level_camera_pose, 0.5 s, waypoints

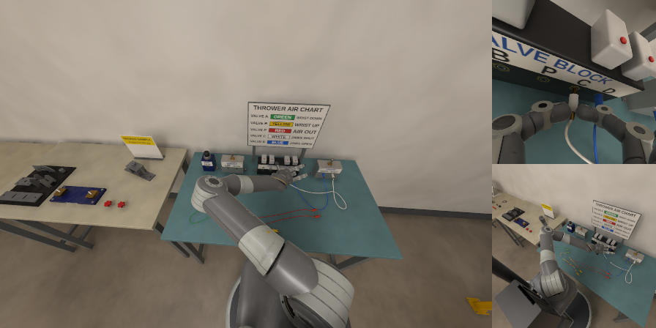R 261 860 658, 37 64 67, 88 -47 -4, 5, tips 0 -16 160, 30 125 156, 0 12 161, -30 126 155. Base. Head 6 49. Camera 916, 0 75 66, 100 0 0
R565715415537564567588453496005t500500500i500500500m500500500r500500500 B500500500 E500500

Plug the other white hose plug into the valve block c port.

R566715420539563567588453492000t500521484i500499500m500469476 E499500
